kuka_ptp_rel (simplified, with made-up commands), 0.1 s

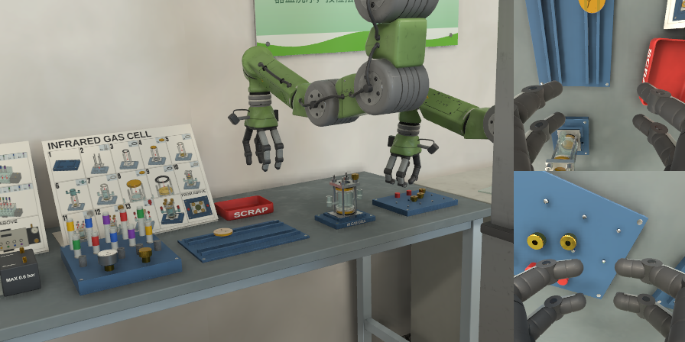R joints -3 -20 52 73 141 121 28, 478 -163 72, 12 5 -99, -40 92 0, 27, tips 19 -21 131, 18 22 131, -18 21 131, -18 -21 131. L joints 4 5 60 46 122 145 -62, 562 232 180, 0 0 -100, 100 -1 0, 74, tips 19 45 146, 18 -45 147, -18 -45 146, -18 45 146. Torso joints 822. Base. Camera -702 881 467, 87 -44 -21, -46 -89 -5

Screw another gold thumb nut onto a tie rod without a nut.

R: PTP_REL {A1 1.82, A2 1.00, A3 -0.23, A4 -2.37, A5 1.52, A6 -0.74, A7 -9.78}
R: GRIP(27.0)
L: GRIP(74.0)
